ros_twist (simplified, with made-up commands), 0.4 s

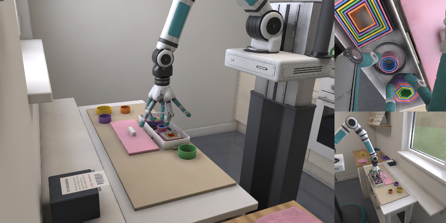R 493 -46 71, 0 0 -100, 15 -99 0, 58, tips 0 -37 147, 112 -36 129, 22 30 147, -22 30 147, -111 -36 131. Base. Camera 931 947 496, -40 -85 -34, -91 41 2

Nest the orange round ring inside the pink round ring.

twist: {linear: {x: 0.045, y: -0.193, z: 0.044}, angular: {x: 0.00, y: -0.01, z: -0.10}}
gripper: {position: 0.058}
thumb: {thumb_x: 0.000, thumb_y: 0.000, thumb_z: 0.000}
index: {index_x: 0.000, index_y: 0.000, index_z: 0.000}
middle: {middle_x: 0.000, middle_y: 0.000, middle_z: 0.000}
ring: {ring_x: 0.000, ring_y: 0.000, ring_z: 0.000}
little: {little_x: -0.001, little_y: -0.001, little_z: -0.003}
cmd_vel: {linear: {x: 0.000, y: 0.000}, angular: {z: 0.000}}
